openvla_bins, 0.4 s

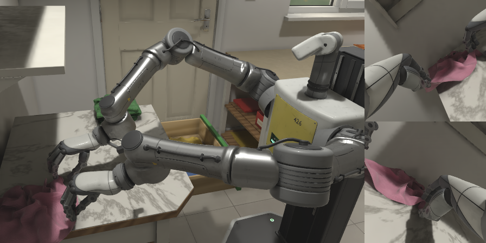R -362 161 968, -46 85 25, -78 -25 -58, 28, tips 15 29 134, 24 73 135, 6 73 135, -11 74 131. L -265 218 788, -48 80 36, 86 34 38, 0, tips 18 -46 135, 24 -56 136, 6 -55 136, -11 -51 131. Base. Camera 1457, 5 -87 -49

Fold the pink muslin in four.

125 131 127 127 124 129 71 128 126 128 128 129 128 128 128 128 128 128 128 128 128 128 128 128 128 0 128 128 128 128 128 128 128 128 128 128 128 128 128 128 128
